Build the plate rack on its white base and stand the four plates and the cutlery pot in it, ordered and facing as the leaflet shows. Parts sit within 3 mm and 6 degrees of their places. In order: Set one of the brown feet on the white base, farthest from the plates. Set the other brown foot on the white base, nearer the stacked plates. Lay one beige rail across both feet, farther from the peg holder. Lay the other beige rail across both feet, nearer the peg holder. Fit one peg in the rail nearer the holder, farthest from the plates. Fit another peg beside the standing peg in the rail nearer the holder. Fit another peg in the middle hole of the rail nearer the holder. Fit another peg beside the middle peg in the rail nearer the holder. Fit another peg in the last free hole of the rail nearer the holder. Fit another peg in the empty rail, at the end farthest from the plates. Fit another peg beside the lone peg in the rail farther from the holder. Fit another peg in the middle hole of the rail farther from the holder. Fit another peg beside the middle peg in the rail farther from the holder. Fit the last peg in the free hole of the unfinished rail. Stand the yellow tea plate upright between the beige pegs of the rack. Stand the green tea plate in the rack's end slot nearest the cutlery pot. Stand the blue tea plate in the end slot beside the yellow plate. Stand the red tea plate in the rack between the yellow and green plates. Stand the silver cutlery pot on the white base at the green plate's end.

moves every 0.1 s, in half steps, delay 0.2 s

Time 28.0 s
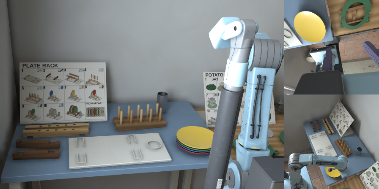C524 R610633565500600500598500521072e600567485

hold
B500500503
B500500512
B500500524
B500500536
B500500546
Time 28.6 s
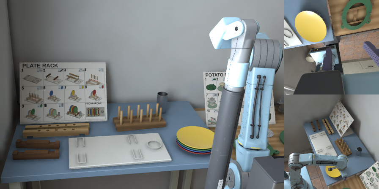C524 R606633566500600500597500524072e599567485

B500500555
B500500564
B500500569
B500500573
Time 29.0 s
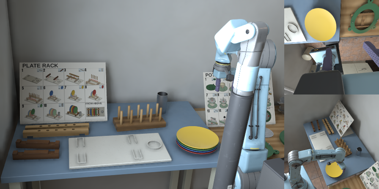C524 R584633564500600500591500542072e593567484

B500500576
B500500575
B500500574
B500500572
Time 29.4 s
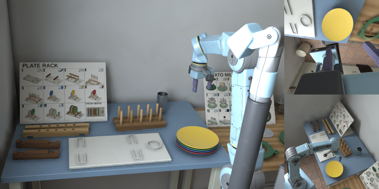C524 R558633556500600500578500562072e585567481

B500500567
B500500558
B500500548
B500500539
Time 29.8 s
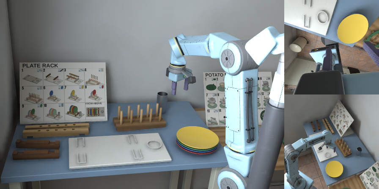C524 R539633546500600500566500575072e579567476

B500500528
B500500517
hold
hold
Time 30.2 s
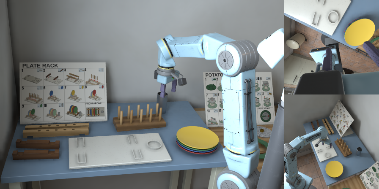C524 R530633540500600500559500581072e576567474

R490482511 B500500500
R474468519500498500464
R444484511501492502500
R417508499501486506500
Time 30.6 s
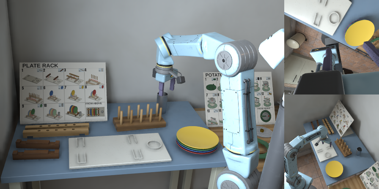C524 R528629542500600500559500581068e574568475

R408528489501482506500
R407538482501482506500
R406542478503482508500
R405544476503482508500
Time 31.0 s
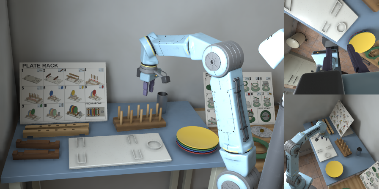C524 R506635539496600500547502588036e565571479

R406544478503482508500
R406542478503482508500
R406542478503482508500
R409542479503482508500
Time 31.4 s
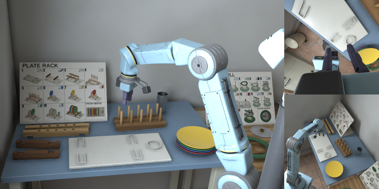C524 R488644534491600501535502594036e555575483

R406544478501482509500
R406544478501480506500
R409542479501482506500
R406542478503482508500
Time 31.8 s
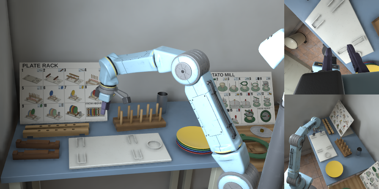C524 R468653529486599500521503598036e542583486

R404544477503482508500
R407544480503482508500
R406544478501482509500
R406542478503482508500
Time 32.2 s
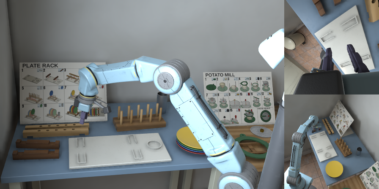C524 R447663524481598499507502600036e529593489

R409542479503482508500
R408544477503482508500
R417550481501484506500
R428554483501486506500
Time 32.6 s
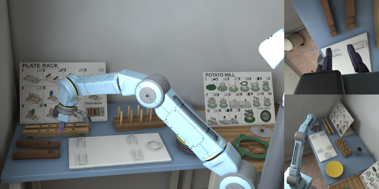C524 R427672519476597497493501600036e515609491

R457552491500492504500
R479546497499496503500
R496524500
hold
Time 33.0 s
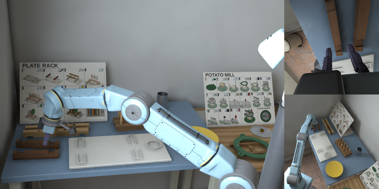C524 R416684516473596495486501599036e506623491

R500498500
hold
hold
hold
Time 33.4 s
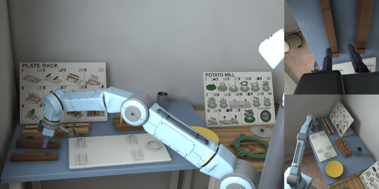C524 R416685516473596495486501599036e506623491

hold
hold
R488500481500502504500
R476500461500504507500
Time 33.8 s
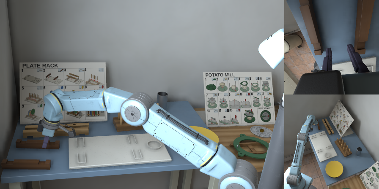C524 R416685516473596495486501599036e506623491

R466500441501504509500
R460500435500506512500
R466500441499506510500
R476500458500504507500
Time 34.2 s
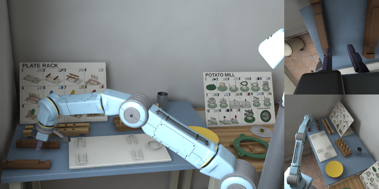C524 R409684503465594497490500599036e505622485

R487500480
hold
hold
hold
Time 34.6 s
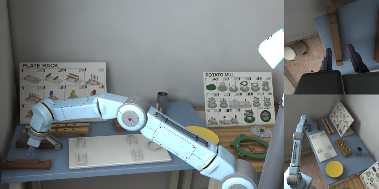C524 R406684499463593497491500600036e503622482

R498516501
R497534499498500501500
R496546498
R497548499
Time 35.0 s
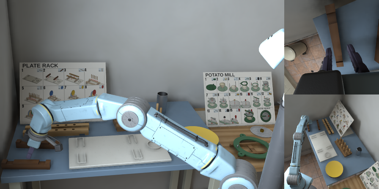C524 R406688499463593497491500600036e503624482

R498542501
R499532503
R500516500
R500506500
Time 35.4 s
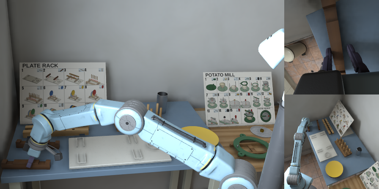C524 R406697499463593496491500600036e501627483

hold
R500500500500500500464
R500500500
hold
hold
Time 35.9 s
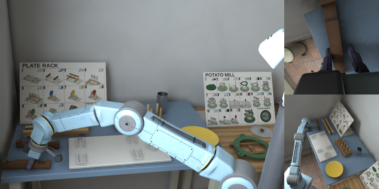C524 R406698499463593496491500600033e501628483

hold
hold
R500496500
R501476502
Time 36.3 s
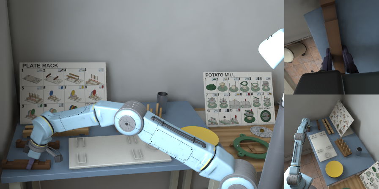C524 R406698499463593496491500600023e501628483

R502456503500502500500
R512444509500512500500
R523444514499522498500
R530464522498528497500
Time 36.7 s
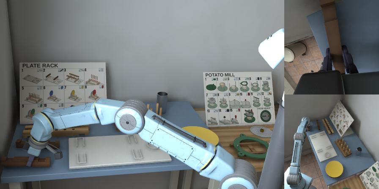C524 R406692499463593497493500600023e503623482

R532488525495532496500
R535498526495534496500
R536494525498534497500
R535494523498534497500
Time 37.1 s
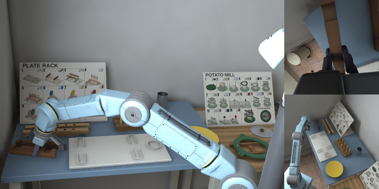C524 R414685505466594504519503598023e507615481

R535496523498534497500
R535496526499534498500
R535496526500534500500
R536496525498536501500
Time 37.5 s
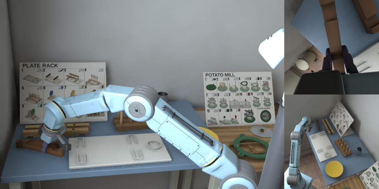C524 R421684510469595510541504591023e510609478

R535494523498534501500
R534494524500534500500
R534496524500534500500
R535496523500534500500
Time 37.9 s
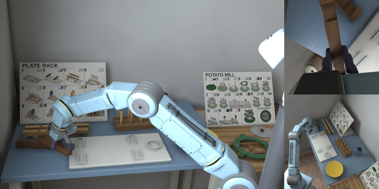C524 R429683516473594518567505575023e513605475

R536494525499534503500
R534494524500532504500e505488478
R535496526502534503500e504490476
R534496524502534503500
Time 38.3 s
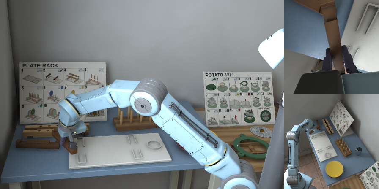C524 R437682522476594525583507555023e515602472

R535498526501534506500
R533506522501532506500
R530516519502528503500
R520530513501520502500
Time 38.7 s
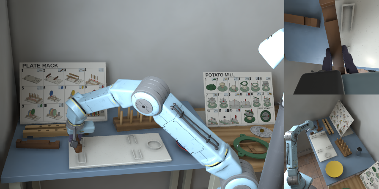C524 R445682527480593531594510532023e516600468

R508536505
R501524502500502500500
R501508502
hold
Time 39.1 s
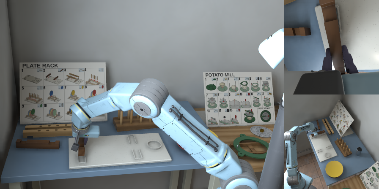C524 R447688529482592534597511523023e514602468

hold
R501510497502500499500
R501520494
R500522496
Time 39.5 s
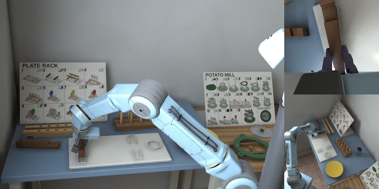C524 R447690529482592534597510523023e513603467

R500516500501502502500
R502510499
R501504494500500500500
R501504494
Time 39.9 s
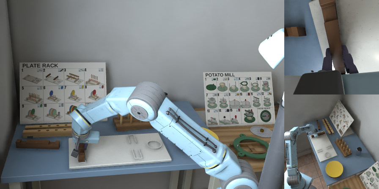C524 R448693528482592535597511522023e512604467

R501504494
R501504497
R503504501
hold
